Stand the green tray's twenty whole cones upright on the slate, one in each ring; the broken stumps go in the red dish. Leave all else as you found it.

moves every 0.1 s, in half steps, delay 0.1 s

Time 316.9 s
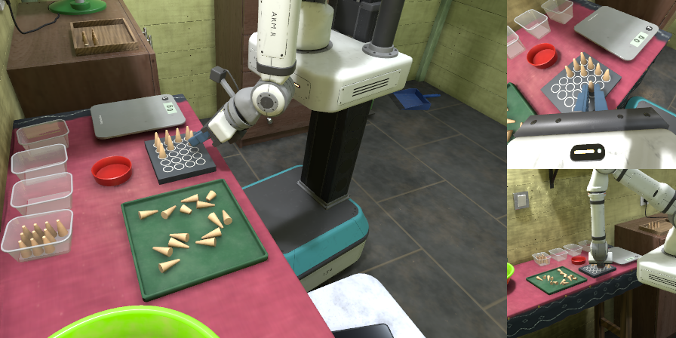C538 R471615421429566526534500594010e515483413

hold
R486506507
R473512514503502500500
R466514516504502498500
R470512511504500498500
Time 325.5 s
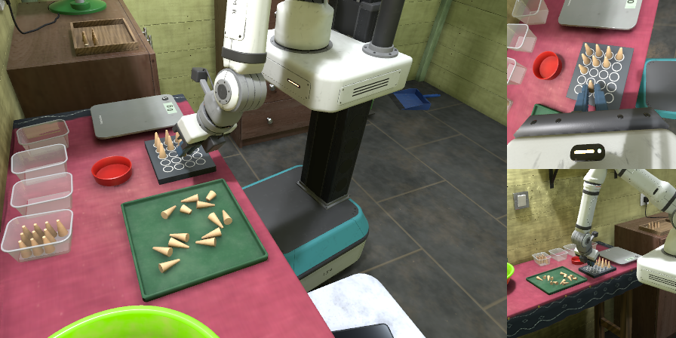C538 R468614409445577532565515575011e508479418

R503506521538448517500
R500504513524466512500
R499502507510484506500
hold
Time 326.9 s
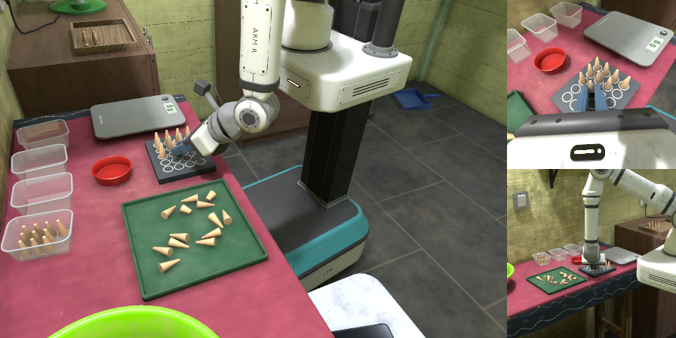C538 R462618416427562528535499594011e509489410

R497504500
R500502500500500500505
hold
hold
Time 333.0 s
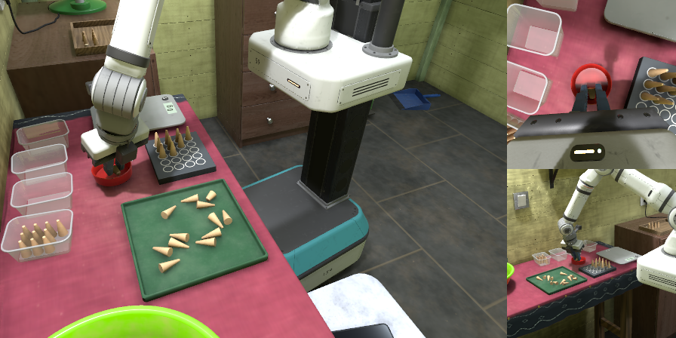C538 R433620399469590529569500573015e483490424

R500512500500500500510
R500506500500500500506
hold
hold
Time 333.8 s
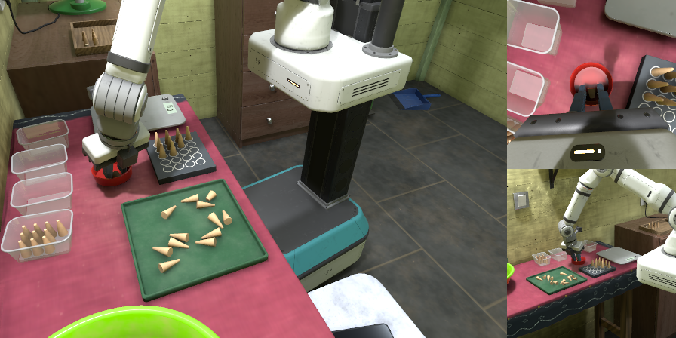C538 R433621398469590529569500573021e482491423

R519460490496496502500
R554456470497492500500
R591454452500490500500
R620464436500494500500
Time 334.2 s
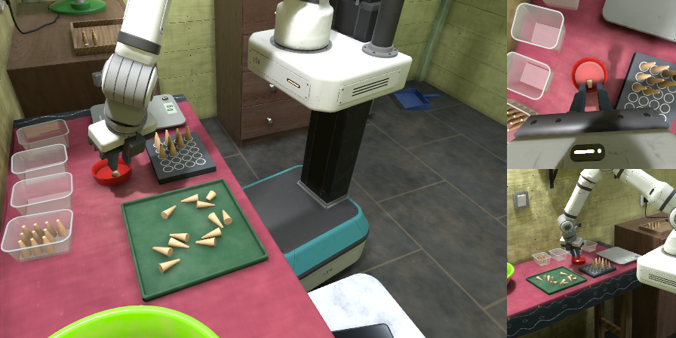C538 R440613395468591526566502575021e487485425

R628480433
R631496430498504499500
R631506430498508499500
R621520435501510498500
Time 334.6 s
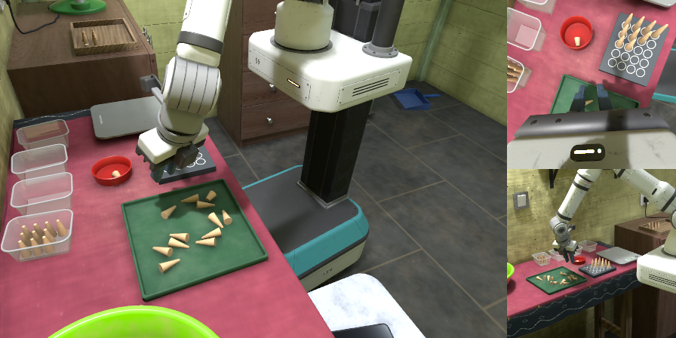C538 R469609379467591526566502575021e507481417

R605532445501512498500
R572538462501512498500
R538534480501510498500
R512520495
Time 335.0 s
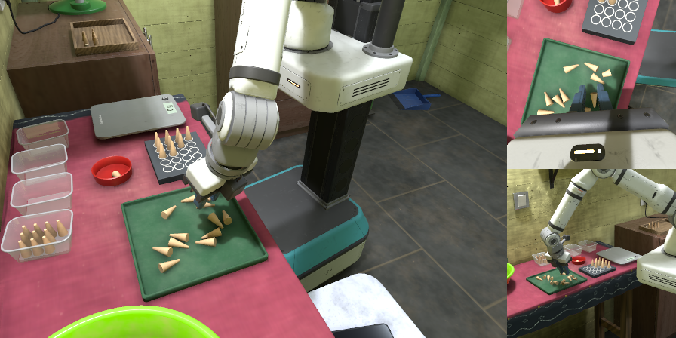C538 R484615371469591529571501570021e515487410

hold
hold
R500500500
hold
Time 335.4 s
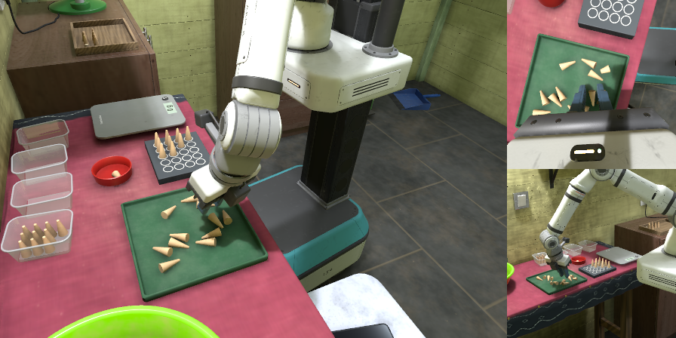C538 R485617371470591530572501569021e515490409

R498506499
R497514500501500498500
R499522502
R499522502
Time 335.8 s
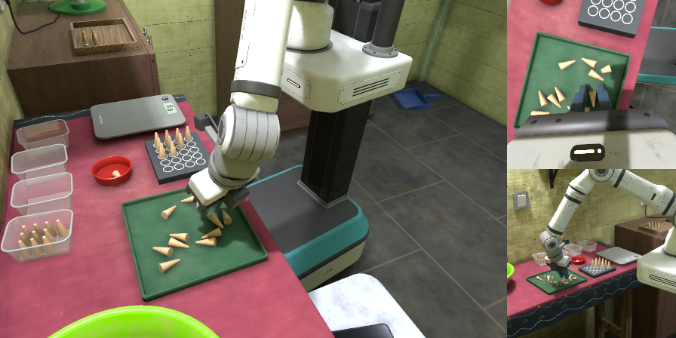C538 R485619371471591530572500569021e515491408

R500518500
R500512500
R500508500
hold
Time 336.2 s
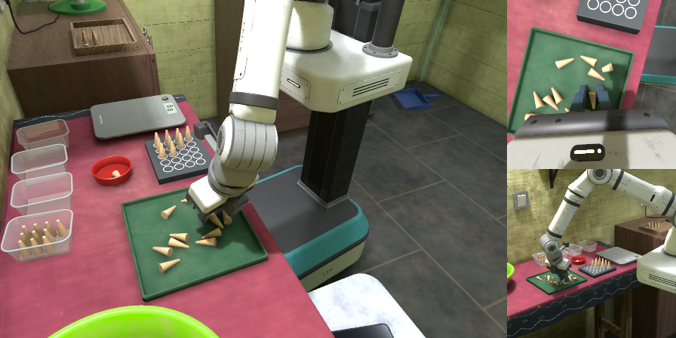C538 R485622371471591531572500569021e514493406

R500502500500502500492
hold
hold
hold
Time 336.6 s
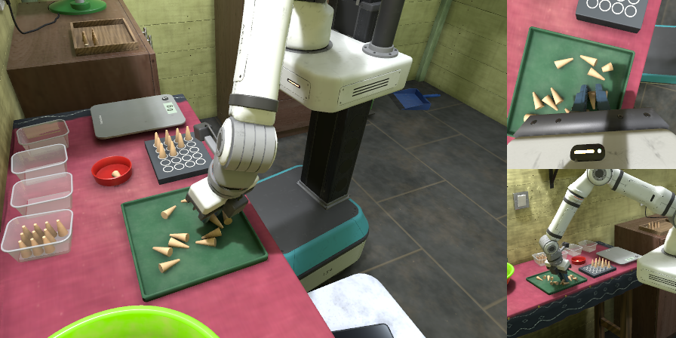C538 R485623371471591531573500569015e514494406

R502492501500500500496
R500480500
R500476500
R500482500500498500500
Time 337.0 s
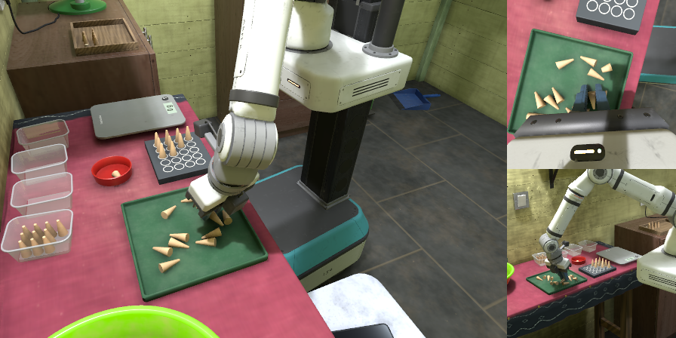C538 R485620371471591531573500569015e514493407

R500490500500486500500
R500488500502466501500
R498484499504442501500
R498482496507418501500
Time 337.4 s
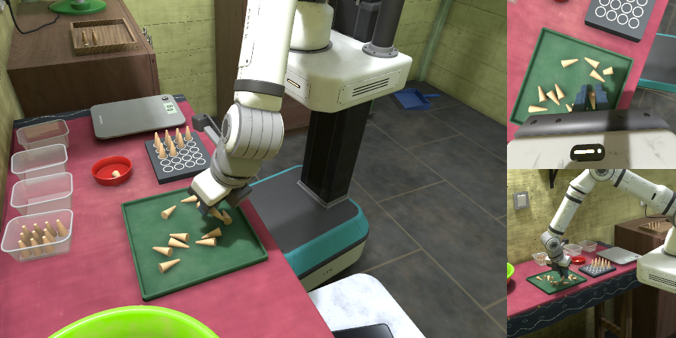C538 R484618371467590527562499579015e516490408

R497486495510406501500
R495486493510404501500
R493490489511406499500
R493492486511408499500
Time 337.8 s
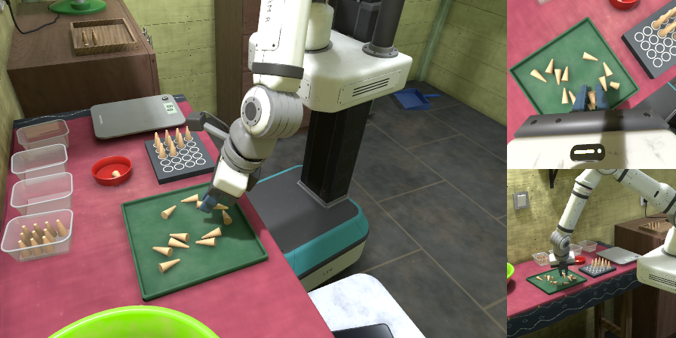C538 R484615370455589507502493600015e519483412

R492498485513412498500
R492502485514414499500
R490506487513416498500
R495508488512418495500
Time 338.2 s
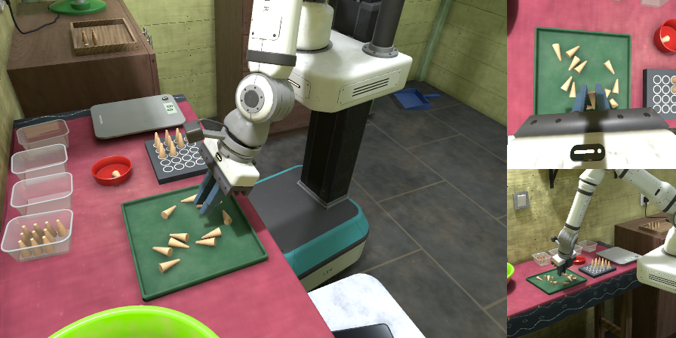C538 R482615367457590488444485582015e517479415

R495510490509424492500
R495510490506434490500
R497512495505442485500
R495512493499440483500
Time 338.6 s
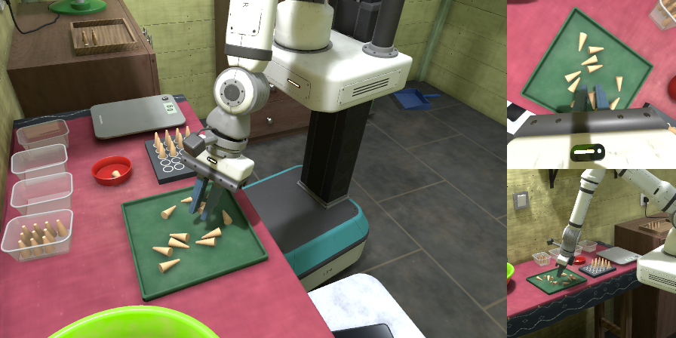C538 R481617365472593475411485543015e511478418

R495514493491436479500
R497514497490436481500
R498512499486440486500
R501510498487448491500
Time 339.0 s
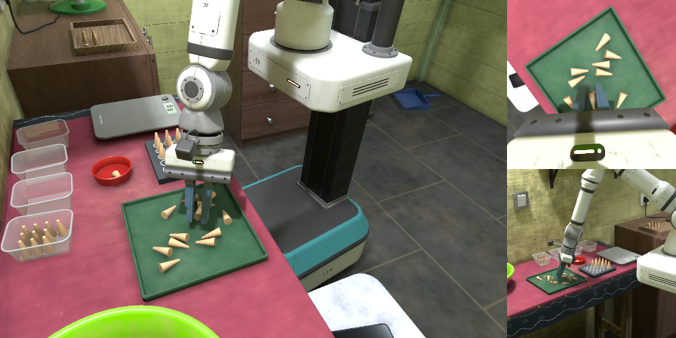C538 R480620364497594465400498502015e501480420

R500508497488462495500
R498506499493474499500
R500508500
R500510500500496500500
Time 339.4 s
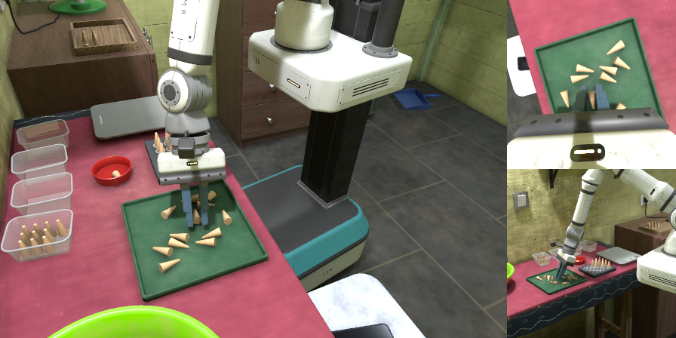C538 R480621364509591459403500477015e495483421

R500510500
R500504500500500500510
R500500500500500500507
R500500500
